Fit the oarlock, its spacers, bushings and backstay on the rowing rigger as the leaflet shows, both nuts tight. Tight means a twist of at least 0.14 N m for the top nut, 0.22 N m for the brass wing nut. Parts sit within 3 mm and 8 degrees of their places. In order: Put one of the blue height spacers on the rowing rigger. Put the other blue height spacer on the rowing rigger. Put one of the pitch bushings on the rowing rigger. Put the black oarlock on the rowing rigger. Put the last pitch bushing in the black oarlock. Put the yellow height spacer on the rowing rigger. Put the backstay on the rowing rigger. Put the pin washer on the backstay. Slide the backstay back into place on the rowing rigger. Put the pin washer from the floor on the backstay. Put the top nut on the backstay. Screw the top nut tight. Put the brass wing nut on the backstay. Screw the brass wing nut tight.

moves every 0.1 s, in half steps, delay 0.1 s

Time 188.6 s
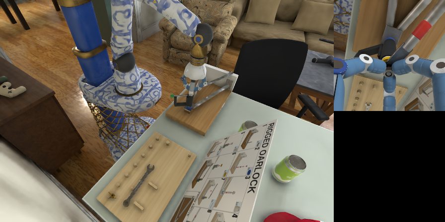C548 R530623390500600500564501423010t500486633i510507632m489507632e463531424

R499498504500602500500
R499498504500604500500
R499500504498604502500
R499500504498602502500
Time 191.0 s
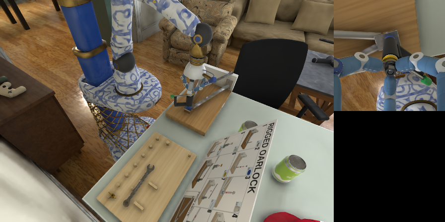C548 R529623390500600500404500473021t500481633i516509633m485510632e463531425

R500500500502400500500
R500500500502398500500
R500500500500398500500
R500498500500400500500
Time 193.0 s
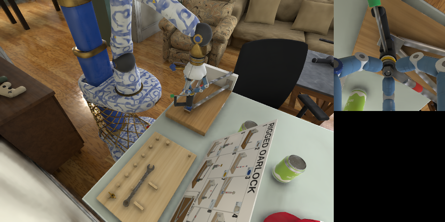C548 R529623390500600500554500584022t500481633i516509633m482509633e462531424

R498500502500400500500t500503500i497499500m503503499
R498500502502398500500t500505500i495498500
R497500505502406500500t500505500m504506500
R497500505500442498500t500504500i496497500
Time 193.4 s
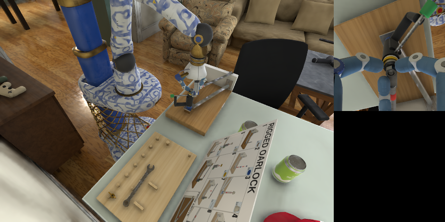C548 R530623389500600500479500598020t500483633i514508633m480505633e462531423

R498500500500480500500t500499500i499500500m501500500
Rt500505496i492495494m509495495
Rt500511491i485492487m516491488
Rt500516488i481489482m520489483
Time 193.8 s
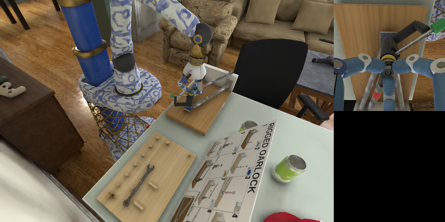C548 R529623390500600500455500589014t500485633i511506632m485509632e461531423

R502498502t500515489m514492488
R502498502500508500500m513493490
R500498502500546500500
R500498502500586500500i482488483
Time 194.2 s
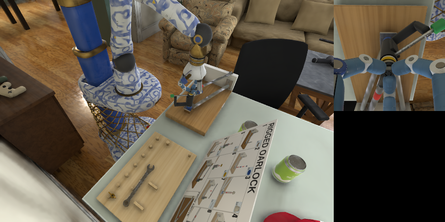C548 R529623390500600500461500592008t500486632i510507632m491506628e462531423

R500498502500604500500m512492490
R500498502500608500500
R500498502500610500500
R500498502500608500500t500514490i483488484m511492491
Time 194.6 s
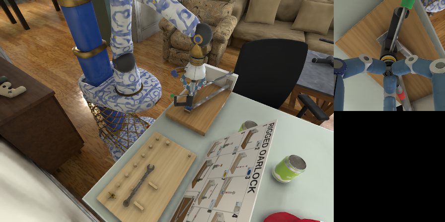C548 R529623390500600500537500593008t500486632i510506631m491506629e462531424

R498498502500608500500
R498498500500608500500
R498498500498608500500i485489485e497500495
R498498500498606500500
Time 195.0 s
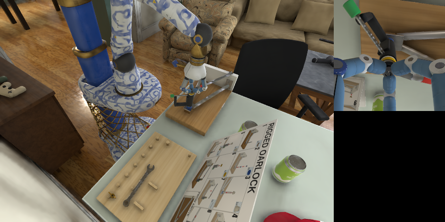C548 R530623390500600500594500535008t500486632i509506631m490506629e462531423

R498498502500608500500t500513490i485489486
R498498502500608500500i485489486m511492491
R498498502500608500500t500512491i486489486
R498498502498608500500
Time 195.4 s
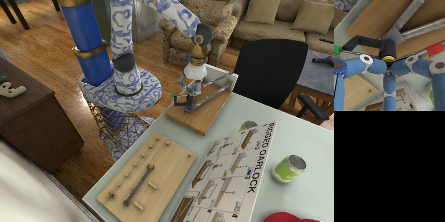C548 R530623390500600500594500465008t500487632i509507632m490506629e462531423

R497498503498608500500
R497498505498606500500
R499498504500608500500
R499498504500608500500
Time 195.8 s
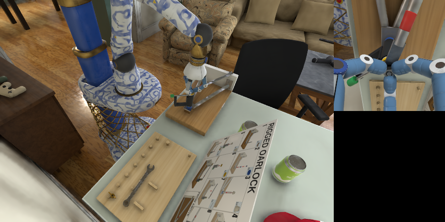C548 R529623390500600500538500407008t500487632i510506632m490507629e462531424

R498498502498608502500
R499498504498606502500
R499498504498608500500
R499498504498608500500
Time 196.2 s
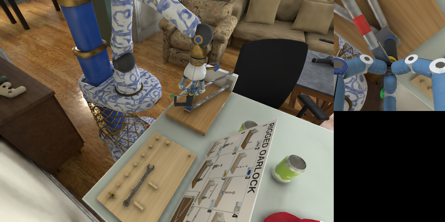C548 R529623390500600500449500414008t500487632i510506632m490507629e463531424

R499498504500608502500t500511492i486490487m509491491
R499498504500608502500
R499498504498606502500
R499498504498600502500t500508494i488492491m507493494
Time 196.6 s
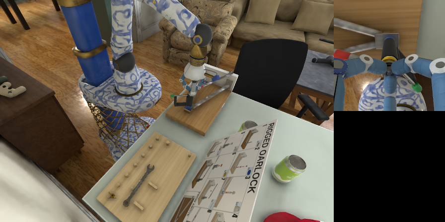C548 R529623390500600501402500479009t500487632i511506632m490507629e463531425

R499498504500568500500t500503498i495497497m503498498
R501498504500532500500t500499500i500501500m500501500
Ri501501500m499501500
R500500502500502500500t500498499i501502499m498501500
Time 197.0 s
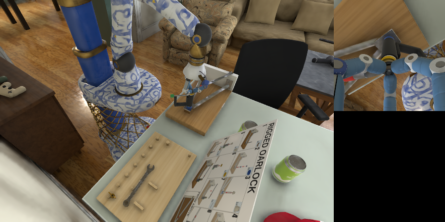C548 R529623390501600500402501521010t500486632i512505632m491507630e463531425

R500500502t500498500i501501499m497501500
Rt500496500i502502499m497501500
Rt500498500m499500500
hold
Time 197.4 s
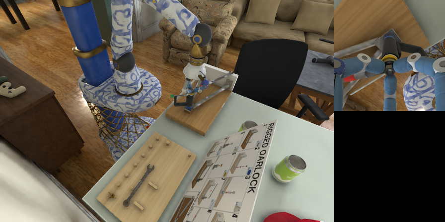C548 R529623390501600500402501522015t500484632i514507632m488508630e463531425

R500500500500492500500
R500500500500454500500t500499500m499500501
R500500500500414500500m497501502
R500500498500396500500i501501501
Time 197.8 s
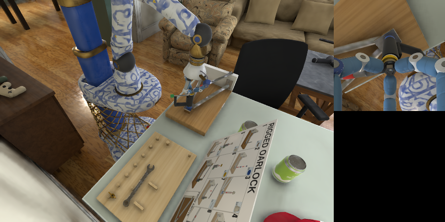C548 R529623390500600500400500497017t500482632i515508632m488508630e463531425

R500500498500394500500m497501502
R500500500502394500500
R500500500502392498500
R500500500502392498500
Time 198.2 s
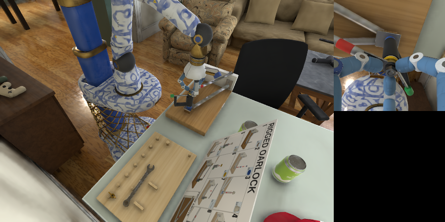C548 R529623390500600500426500432020t500482632i516509632m485509632e463531425

R498500500500394500500
R500500500500394500500
R500498500502392500500
R500500500502392500500
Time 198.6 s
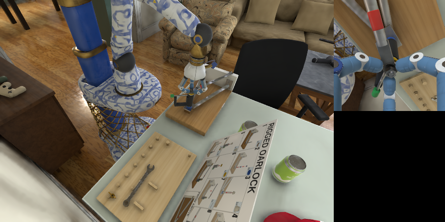C548 R529623390500600500510500401021t500482632i516509633m484509632e463531424

R500500500500394498500
R498500502500392498500
R498500502502392500500i500496499
R499500504502392500500
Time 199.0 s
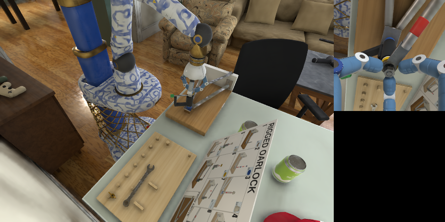C548 R529623390500600500573499432022t500482632i514515633m484509632e462531425

R499500504500392500500i503491499
R497498507500392500500i506489500
R497498505500392500500i506491500
R500500500500392500500i502499501
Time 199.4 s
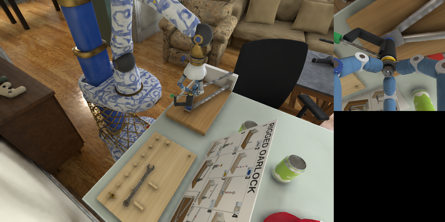C548 R529623390500600500600500508020t500481632i515509632m484509632e462531424

R500500500500392500500i500502501
R500500500500392498500e494500493
R500500498502394498500
R500500498502394500500
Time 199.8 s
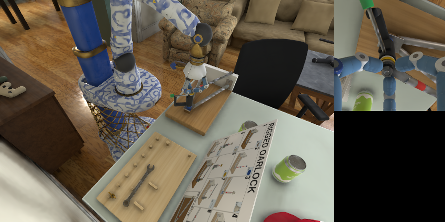C548 R529623390500600499561500579021t500481632i516508633m484509632e461531423

R500500502500392500500t500502501i497499500m502499501
R500500502500392498500t500505501i495498500m504498501
R500498500500400498500
R500500500500438500500t500500499i495497500m504498500
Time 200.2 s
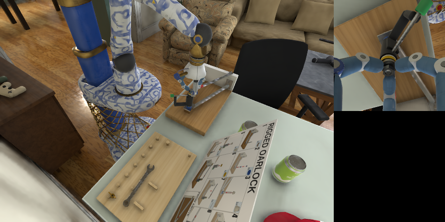C548 R529623390500600500484500599017t500483633i514508633m486508632e461531423

R500500500t500501499i498499499m501500500
Rt500508494i491494492m507496494
Rt500514491i484490485m514492487
Rt500518487i478487479m519489482
